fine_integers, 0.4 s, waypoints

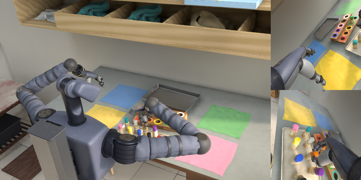R 445 -83 83, 0 0 -100, 64 77 0, 15, tips 16 32 124, 24 61 125, 6 62 126, -10 40 59, -21 40 53. L 470 260 222, 0 0 -100, -94 34 0, 96, tips 15 12 123, 21 -106 124, 4 -106 125, -13 -107 122, -28 -104 102. Base. Camera -686 -818 1128, 71 48 -52, 51 -85 -10
44483,-8315,8339,-10753,-29515,11,1483,1558,3171,12410,2378,6060,12485,580,6247,12569,-973,4006,5880,-2121,3984,5326,47008,26011,22204,18007,-25721,37,9600,1509,1199,12309,2106,-10569,12422,399,-10624,12529,-1252,-10687,12156,-2813,-10441,10220,0,0,0

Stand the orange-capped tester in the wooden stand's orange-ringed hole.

44497,-8317,9072,-10754,-29515,12,35,1533,4078,12148,2346,5728,12393,554,5665,12272,-971,4176,5660,-2140,4144,5137,47002,26001,22208,18007,-25722,37,9600,1509,1199,12309,2106,-10569,12422,399,-10624,12529,-1252,-10687,12156,-2813,-10441,10220,0,0,0
